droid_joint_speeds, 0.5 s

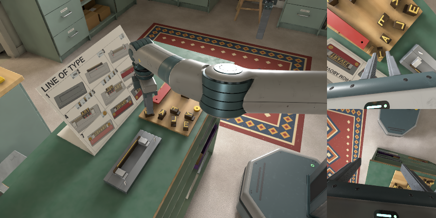R joints 122 42 -104 132 -67 81 -95, 425 -175 1095, 0 0 -100, 0 100 0, 128. L joints 94 25 -109 64 101 -76 77, 756 223 907, 0 0 -100, -64 77 0, 29. Torso joints 710. Camera 450 789 1604, 27 -62 -74, -93 -37 -3

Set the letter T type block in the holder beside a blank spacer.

[0.00, 0.00, 0.00, 0.00, 0.00, 0.00, 0.00, 0.00, -0.04, -0.01, 0.01, -0.04, -0.01, 0.03, -0.01, 0.78, 0.000]
